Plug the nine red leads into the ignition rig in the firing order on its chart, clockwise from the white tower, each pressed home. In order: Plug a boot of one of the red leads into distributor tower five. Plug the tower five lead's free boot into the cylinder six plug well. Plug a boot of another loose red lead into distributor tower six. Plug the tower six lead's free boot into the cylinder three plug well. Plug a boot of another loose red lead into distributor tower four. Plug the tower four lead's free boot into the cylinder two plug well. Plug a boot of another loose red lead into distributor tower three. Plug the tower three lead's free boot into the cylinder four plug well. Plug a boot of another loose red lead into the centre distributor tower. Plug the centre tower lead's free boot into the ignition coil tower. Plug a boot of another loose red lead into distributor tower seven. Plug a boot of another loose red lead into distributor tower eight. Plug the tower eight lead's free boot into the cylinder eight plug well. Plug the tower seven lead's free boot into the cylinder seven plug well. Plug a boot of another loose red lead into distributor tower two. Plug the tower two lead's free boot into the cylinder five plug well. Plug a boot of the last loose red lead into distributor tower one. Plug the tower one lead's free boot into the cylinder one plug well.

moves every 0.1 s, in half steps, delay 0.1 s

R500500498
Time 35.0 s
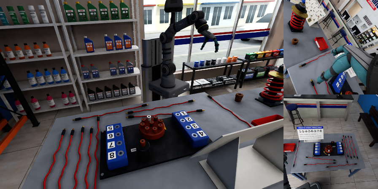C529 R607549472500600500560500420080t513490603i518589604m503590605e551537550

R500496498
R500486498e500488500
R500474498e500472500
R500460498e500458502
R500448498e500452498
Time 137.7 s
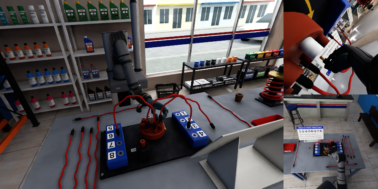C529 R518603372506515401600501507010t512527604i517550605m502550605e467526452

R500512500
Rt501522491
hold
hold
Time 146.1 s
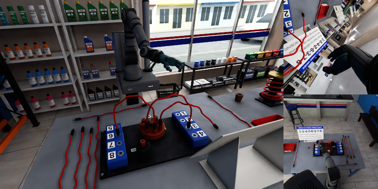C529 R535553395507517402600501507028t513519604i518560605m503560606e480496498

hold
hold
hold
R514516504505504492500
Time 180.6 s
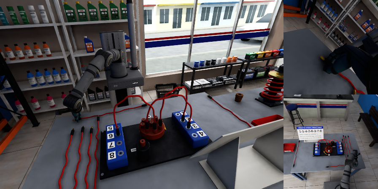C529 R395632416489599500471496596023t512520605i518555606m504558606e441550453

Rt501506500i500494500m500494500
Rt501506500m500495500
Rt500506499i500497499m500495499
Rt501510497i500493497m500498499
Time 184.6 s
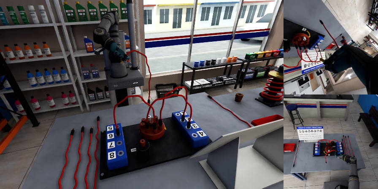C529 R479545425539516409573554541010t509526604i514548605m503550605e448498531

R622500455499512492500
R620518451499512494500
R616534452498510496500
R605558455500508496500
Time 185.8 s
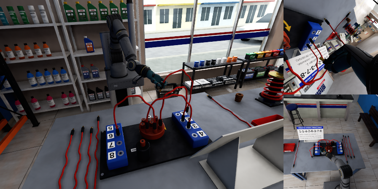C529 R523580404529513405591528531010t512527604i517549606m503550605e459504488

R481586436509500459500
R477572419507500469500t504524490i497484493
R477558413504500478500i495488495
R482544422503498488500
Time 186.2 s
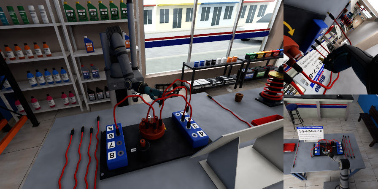C529 R520595392531511406595505532010t513527604i520548606m503551605e460519468

R491534437503500492500i498484493
R496520461
hold
Rt505520492i497487494m500493497
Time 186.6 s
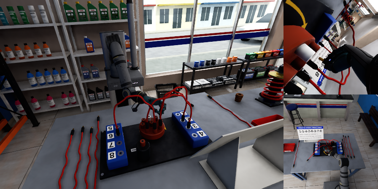C529 R519601381532510406595500532010t513527604i520548606m503551605e459530460

Rt504518494i497489496m500494498
Rt504517494i497490496
Ri497489496m500495498
Rt504518494i498487495m500494497
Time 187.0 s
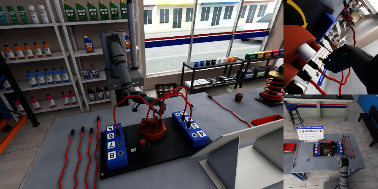C529 R519601381532510406595500532010t513527604i519549606m503551605e459530460

Rt504520493i498485494
Rt504522492i498483493m501493497
Rt504520493i498485494m501494498
Rt503518494m501495498
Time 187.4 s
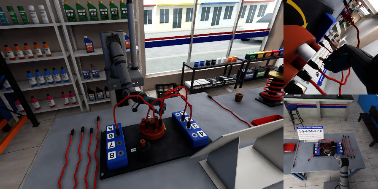C529 R519601381532510406595500532010t513527604i517549606m503550605e459530460

Rt503516494i500486494m501496498
hold
Ri499487495
hold
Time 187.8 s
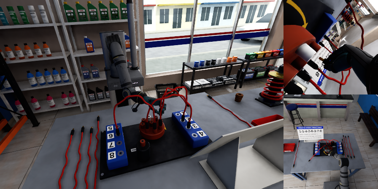C529 R519601381532510406595500532010t513526604i517549606m503549605e459530460

hold
R498504498510500501500
R498508498522500500500
R498514498524500501500
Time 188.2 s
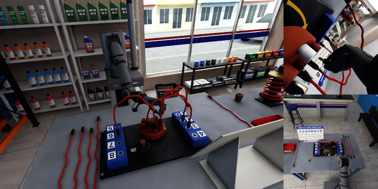C529 R519601381532514406595499532010t513527604i518549606m503550605e459530460

R498520498518500500500
R498518500510500501500t502516495
R498508500
hold
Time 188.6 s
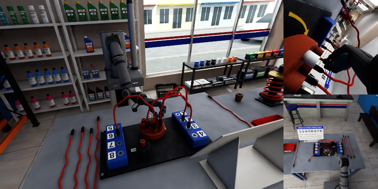C529 R519605381532524408595496532010t513527604i518549606m503550605e458531460

hold
hold
hold
hold
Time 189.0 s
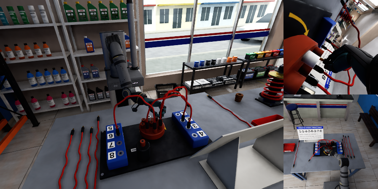C529 R519605381532524408595496532010t513527604i518549606m503550605e458531460

hold
hold
R498504498500500498500t502518494i499485494
R498506498502500496500t503519493
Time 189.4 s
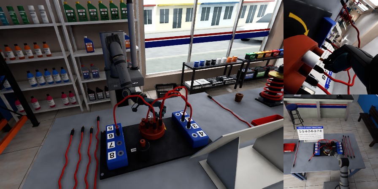C529 R519605381532524408595496532010t513527604i517549606m503550605e458531460

R496510498505500490500t503519493i499484493m500495498
R494512497506500485500t504521492i500482493m500494498
R494514495506502479500t504524490i500480491m500493497
R494516495509502477500t505526488i498479490m501492496
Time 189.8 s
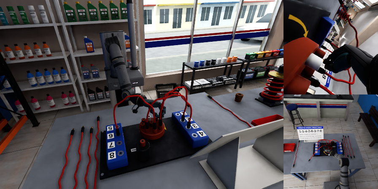C529 R519606381534524409594489532009t512527604i521549606m503550605e458533459

R492518495506500483500t505526489i495482492m501491496
R492518495503500490500i497481491
R494518497502500496500i499479490
R494518499t510524490i502477489
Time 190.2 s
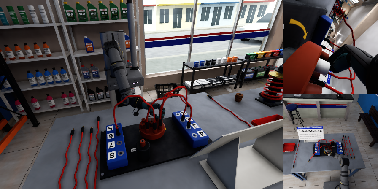C529 R518608380536523409593478531009t508529603i515550606m503551605e456538456

R494518501
R494516503i498479490m500489495
R496516504501500506500t508525489m500490495
R498514504499500510500
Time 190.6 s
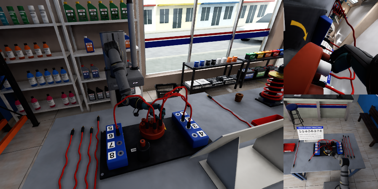C529 R518609381536523409592478531009t507529603i517549606m503552606e456538456

R498512502498500514500
R498510500498502516500
R498510500499502512500
hold
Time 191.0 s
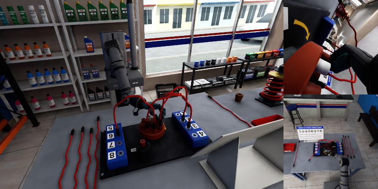C529 R519609381534523409594485531009t507529603i516550606m503552605e457537457

hold
R498504502499500512500
R498498502496500520500t506519492i501484493m501493497
R498498502496500518500t502507498i500494498m500498499
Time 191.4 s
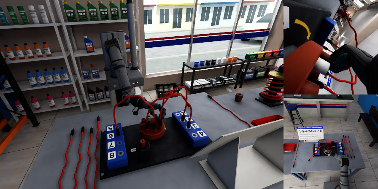C529 R519609381533524409594490531009t508529604i516550606m503551605e457536457

R498500502497500510500t499500500i499500500m500501500
Rt498499500i498501500m500502500
Rt499499500i499501500m500502500
Rt499498499i500501499m500502499
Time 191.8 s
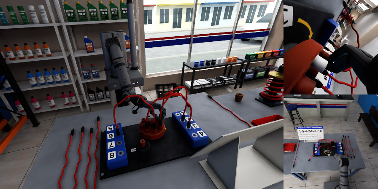C529 R519609381531524408595496531013t508527604i516552606m503553606e458534458

Rt500495500i500506499m500505500
Rt503492500i501510499m500507500
Rt504494500i502508499m500505500
Rt504497501i502503500m501502500
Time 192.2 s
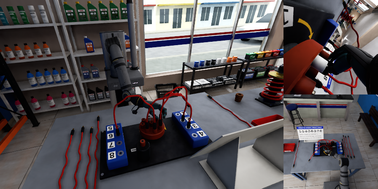C529 R518609381531524408595496531025t509521604i516559605m503559605e458533459

R500496504i501499500
R494486521
R486470541t501500500
R480452554
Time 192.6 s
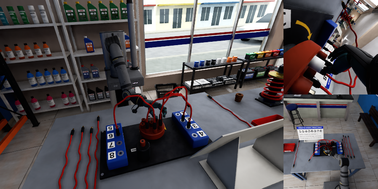C529 R518607383531524408595496531028t512519605i518560605m504560605e458532459

R480438558
R482436550
R486442539
R491464523
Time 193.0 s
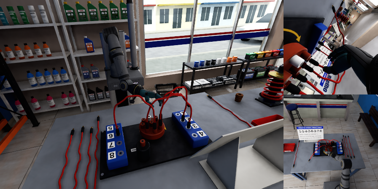C529 R514596393531524408595496531028t512519604i518560605m504560605e455520467

R497484510
hold
hold
hold
hold
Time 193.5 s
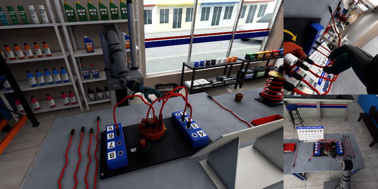C529 R514593395531524408595496531028t512519604i518560605m504560605e454516470

hold
R503516488496500500500e512516485
R507534477490500501500
R512550465484500500500
R512552461484500500500
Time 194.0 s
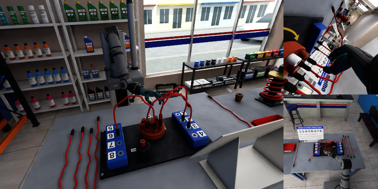C529 R515597393531520407595498531028t512519604i518560605m504560605e456519468

R513550459484500500500
R513544459488500501500
R512532461490500501500
R510520467
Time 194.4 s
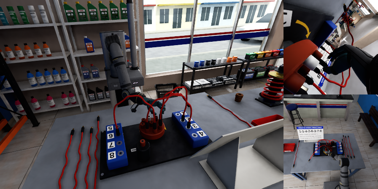C529 R518606385532512406595501532028t512519604i518560605m504560605e458531460

R506508481
hold
hold
hold
hold
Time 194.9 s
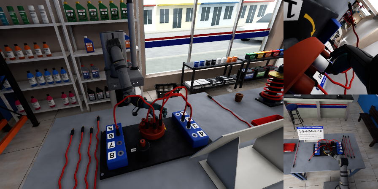C529 R519608381531510406595502532028t512519604i518560605m504560605e459535458

hold
Rt500505500i500495500m500495500
hold
Rt500505500i500495500m500495500
Rt500504500i500495500m500495500
Rt500504500i500495500m500495500
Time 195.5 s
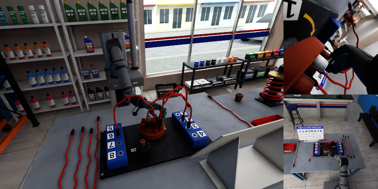C529 R519607381531510406595502532019t512524604i518555605m504555605e459535458

Rt500504500i500495500m500495500
Rt500499500i500495500m500494500
Rt501505499i500497499m500498499
Rt502515495i500492496m500496497
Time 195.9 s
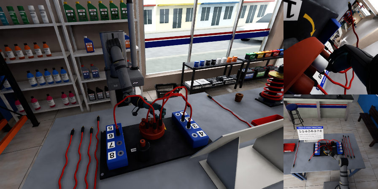C529 R519607382531510406595502532013t512525605i518551606m504551606e459535458

Rt502524491i499488494m500494496
Rt502524490i499487494
Rm500492497
Ri500486495
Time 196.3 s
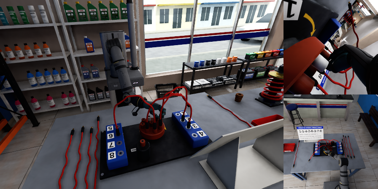C529 R519608381531510406595502532010t512527604i517550605m503551605e459535458

Rt503522492
Rm501492496
hold
R498500498503500492500t503526489i498484493m501491496
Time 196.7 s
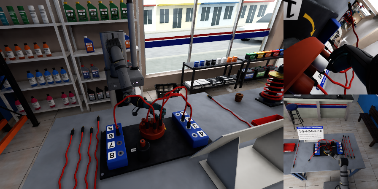C529 R519607381531510406595502532010t513527604i519550605m504550605e459535458

R496500496508500481500t503527488
R495502493509500473500i498483493
R495506493509500475500m500490495
R496508496506500483500
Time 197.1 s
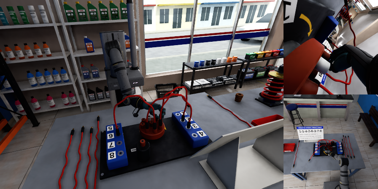C529 R518608381533510406594489532010t512528604i519549605m504551606e458538456

R497514494503500490500t505526488m499489494
R495516493503500494500
R494520495
R494518497t508525488m501487494
